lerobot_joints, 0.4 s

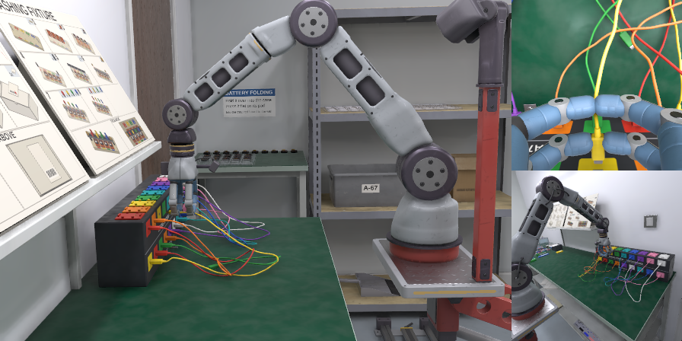R joints 6 32 96 0 52 -95, 861 -57 121, 1 0 -100, 1 100 0, 0, tips 18 -7 130, 18 5 130, -18 12 129, -18 -12 129. Torso joints 403. Base. Camera 656 1373 476, 2 -99 -17, -100 -1 -2
{"j1.pos": 5.8, "j2.pos": 31.7, "j3.pos": 96.4, "j4.pos": 0.3, "j5.pos": 51.6, "j6.pos": -95.1, "grip.pos": 0, "thumb_x.pos": 18.0, "thumb_y.pos": -7.1, "thumb_z.pos": 130.3, "index_x.pos": 18.4, "index_y.pos": 5.3, "index_z.pos": 130.4, "middle_x.pos": -18.4, "middle_y.pos": 12.3, "middle_z.pos": 129.4, "ring_x.pos": -18.4, "ring_y.pos": -11.5, "ring_z.pos": 129.2, "t1.pos": 403.3, "forward.pos": 0.0, "left.pos": 0.0, "turn_left.pos": 0.0}

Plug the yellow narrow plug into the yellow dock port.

{"j1.pos": 5.5, "j2.pos": 34.4, "j3.pos": 92.6, "j4.pos": 0.3, "j5.pos": 52.7, "j6.pos": -94.9, "grip.pos": 0, "thumb_x.pos": 18.1, "thumb_y.pos": 10.2, "thumb_z.pos": 116.5, "index_x.pos": 18.4, "index_y.pos": -21.3, "index_z.pos": 107.5, "middle_x.pos": -18.4, "middle_y.pos": -13.4, "middle_z.pos": 110.6, "ring_x.pos": -18.4, "ring_y.pos": 13.7, "ring_z.pos": 110.4, "t1.pos": 403.3, "forward.pos": 0.0, "left.pos": 0.0, "turn_left.pos": 0.0}
